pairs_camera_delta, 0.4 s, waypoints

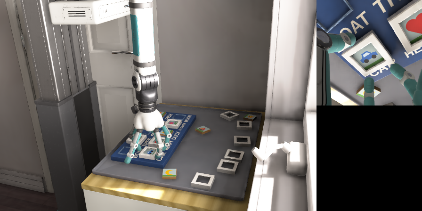R -27 151 1135, 6 93 37, 93 9 -37, 72, tips 0 -44 147, 112 -36 130, 25 35 146, -26 36 147, -107 -35 134. Camera 612, -6 -93 -37

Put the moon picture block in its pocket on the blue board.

position x=+10 y=-18 z=-28 rotation rx=+1.4 ry=+12.2 rz=+5.3 thumb thumb_x=+0 thumb_y=+0 thumb_z=+0 index index_x=+1 index_y=+0 index_z=-1 middle middle_x=+0 middle_y=-1 middle_z=+0 ring ring_x=+0 ring_y=+0 ring_z=+0 little little_x=-5 little_y=-2 little_z=-5
